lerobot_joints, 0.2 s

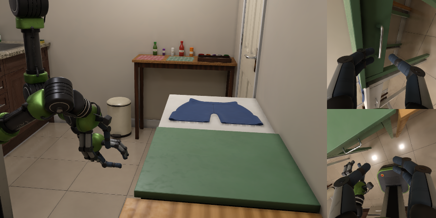R joints -1 5 115 48 -94 114, 526 -106 210, 21 17 -96, -17 -96 -21, 50, tips 0 -34 146, 12 33 146, -12 33 147. L joints -32 -8 104 -13 -81 41, 517 68 89, 86 13 -50, -49 -7 -87, 32, tips 0 25 146, 12 -24 147, -12 -24 146. Torso joints 589. Base. Camera 930 -904 647, -24 92 -32, 97 26 2
{"right_j1.pos": -1.3, "right_j2.pos": 5.3, "right_j3.pos": 115.5, "right_j4.pos": 48.2, "right_j5.pos": -93.7, "right_j6.pos": 113.9, "right_grip.pos": 40, "right_thumb_x.pos": 0.0, "right_thumb_y.pos": -34.1, "right_thumb_z.pos": 145.8, "right_index_x.pos": 11.5, "right_index_y.pos": 33.3, "right_index_z.pos": 146.4, "right_middle_x.pos": -11.5, "right_middle_y.pos": 33.3, "right_middle_z.pos": 146.5, "left_j1.pos": -32.4, "left_j2.pos": -7.9, "left_j3.pos": 104.2, "left_j4.pos": -13.3, "left_j5.pos": -81.0, "left_j6.pos": 41.3, "left_grip.pos": 25, "left_thumb_x.pos": 0.0, "left_thumb_y.pos": 25.0, "left_thumb_z.pos": 145.5, "left_index_x.pos": 11.5, "left_index_y.pos": -23.6, "left_index_z.pos": 146.6, "left_middle_x.pos": -11.5, "left_middle_y.pos": -24.0, "left_middle_z.pos": 146.3, "t1.pos": 589.1, "forward.pos": 0.0, "left.pos": 0.0, "turn_left.pos": 0.0}

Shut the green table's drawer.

{"done": true}
